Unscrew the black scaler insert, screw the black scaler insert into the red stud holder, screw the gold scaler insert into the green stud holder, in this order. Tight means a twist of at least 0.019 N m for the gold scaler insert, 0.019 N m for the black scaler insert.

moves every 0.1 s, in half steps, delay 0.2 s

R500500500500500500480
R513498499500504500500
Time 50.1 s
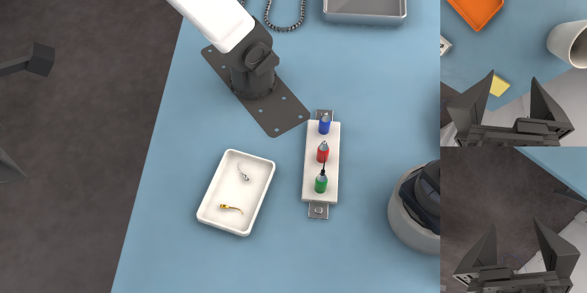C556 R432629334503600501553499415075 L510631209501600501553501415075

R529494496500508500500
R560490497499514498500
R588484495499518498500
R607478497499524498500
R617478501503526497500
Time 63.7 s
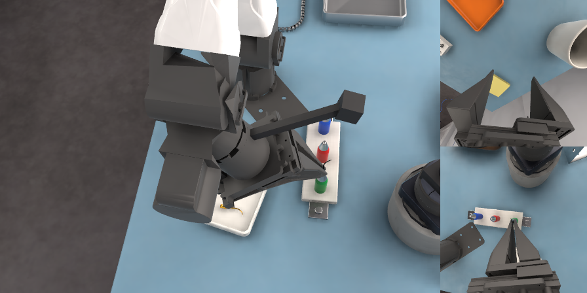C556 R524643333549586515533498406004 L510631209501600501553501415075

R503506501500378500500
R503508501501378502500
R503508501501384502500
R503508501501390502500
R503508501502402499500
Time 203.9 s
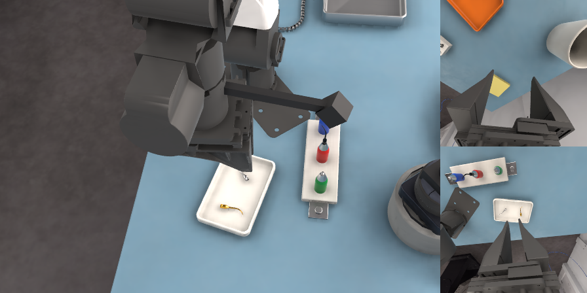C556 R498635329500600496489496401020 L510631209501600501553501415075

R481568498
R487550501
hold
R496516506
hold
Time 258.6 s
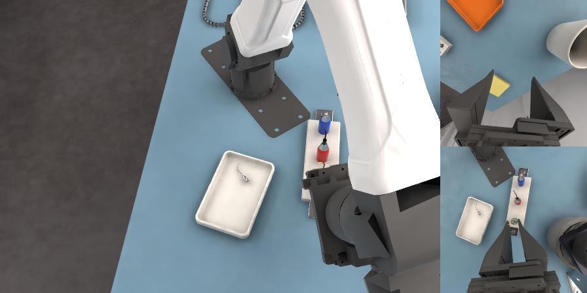C556 R525643333492587548598498519009 L510631209501600501553501415075

hold
R497500499500514500500
R499500498500544500500
R499500498500572500500
R499500498499588498500
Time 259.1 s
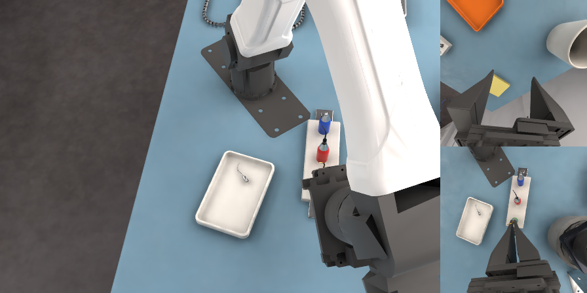C556 R525643333497587549600498510004 L510631209501600501553501415075

R499500498497596499500
R498500496497602499500
R498498496499610498500
R498498496498614496500
R498498496498614496500
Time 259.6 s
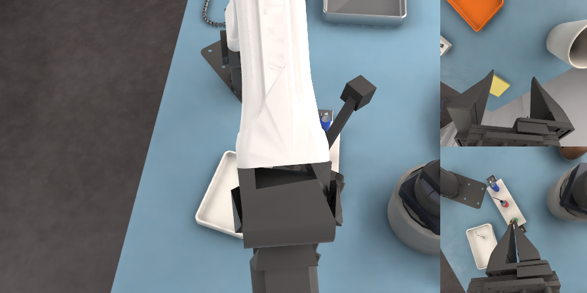C556 R524642333533587537577498437004 L510631209501600501553501415075

R497498497497612499500
R497498497499608498500
R498498496498600496500
R498498496498592496500
R499500498497580499500
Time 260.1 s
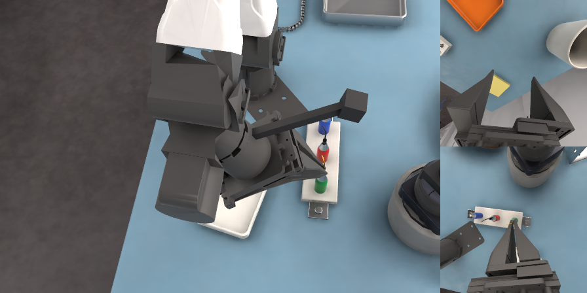C556 R524642333551586498500498400004 L510631209501600501553501415075

R500502500499558498500
R500502500499532498500
R500502500499498498524
R497500499500464500500
R499498498500436500500
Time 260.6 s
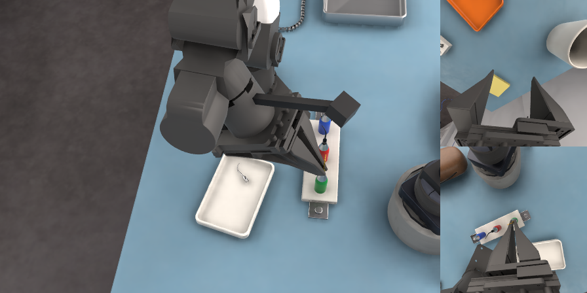C556 R524642333547586479463497407017 L510631209501600501553501415075

R499494494498418501500
R499496494496406502500
R501502497497396503500
R501504497499390503500
R500504500499386503500
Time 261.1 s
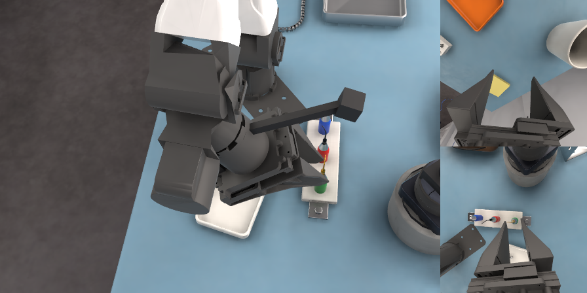C556 R524642333548586515536496407028 L510631209501600501553501415075

R500502500502386504500
R501500502502386504500
R501500502502390504500
R501502502501396502500
R500502500501408502490
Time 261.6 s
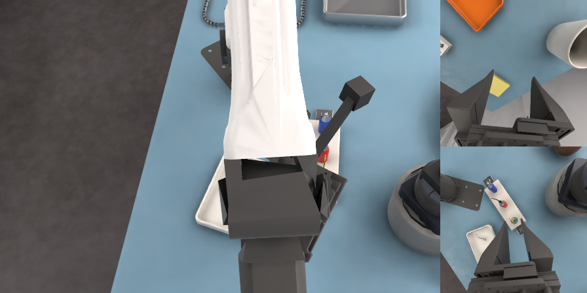C556 R525642333520587544593497463028 L510631209501600501553501415075

R500500500501418502500
R501500497501438502500
R501500497501464502500
hold
R500500500
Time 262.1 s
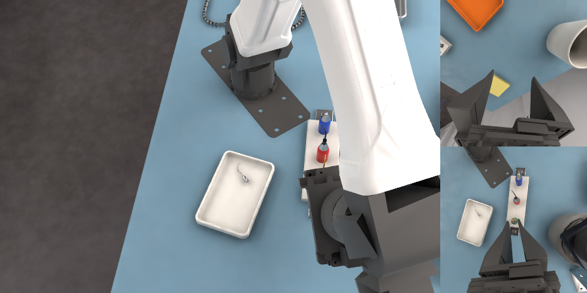C556 R525643333493587548598498518018 L510631209501600501553501415075

hold
hold
R497500499503496501482
hold
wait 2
R499500498500514500500
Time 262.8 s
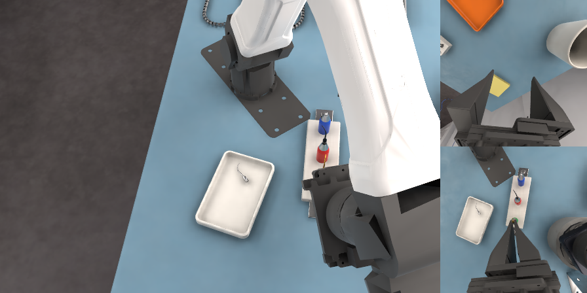C556 R525643333492587548598498520004 L510631209501600501553501415075

R499500498500544500500
R499500498499572498500
R499500498497588497500
R499500498497596499500
R499500498499602498500
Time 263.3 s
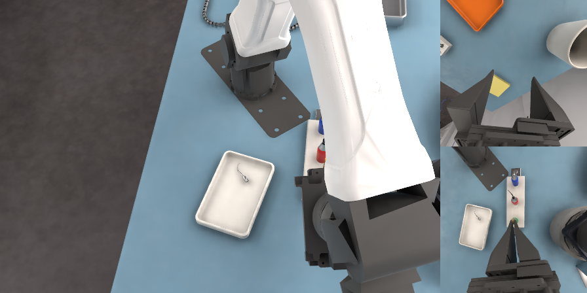C556 R525643333507587549599498489004 L510631209501600501553501415075

R498500496499608498500
R498498496499612498500
R498498496499614498500
R498498496498612496500
R498498496497608497500
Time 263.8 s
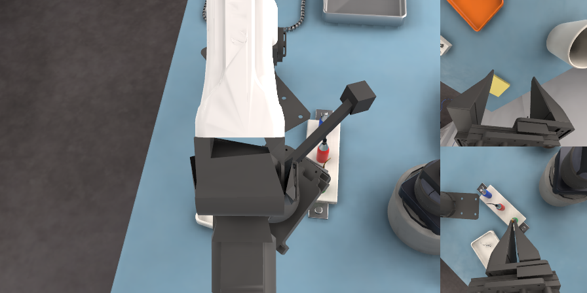C556 R524642333542587527557498418004 L510631209501600501553501415075

R498498496498602496500
R499498498498590496500
R499500498499580498500
R500500500497560499500
hold
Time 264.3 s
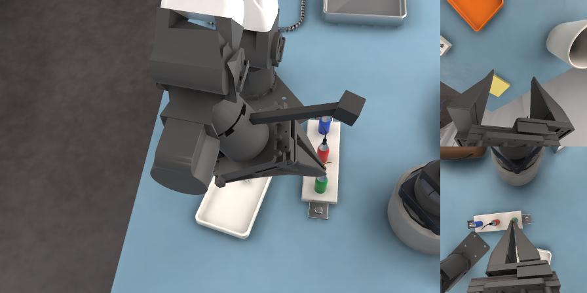C556 R524642333549586488480497402004 L510631209501600501553501415075

R500502500499498498524
R499500498502464499500
R500498500500436500500
R499496498498416501500
R499498498499404503500
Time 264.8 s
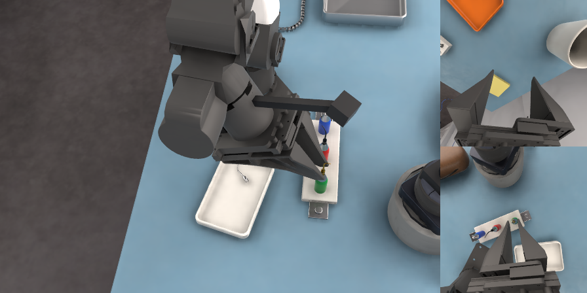C556 R524643333549586486475498403028 L510631209501600501553501415075

R501502497499396503500
R501502497499392503500
R500502500499388503500
R500502500502386504500
R500502500502386504500
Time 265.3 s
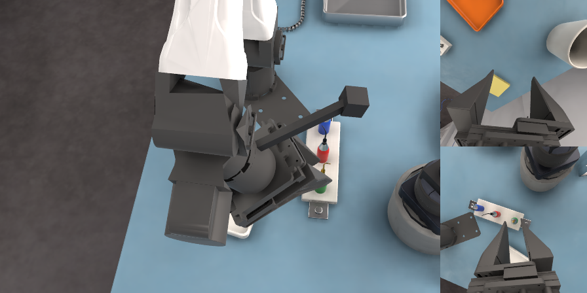C556 R524642333544587523553496415028 L510631209501600501553501415075

R500502500501390502500
R501502502501398502500
R501500502501406502490
R500500500501416502500
R499500498501436502500
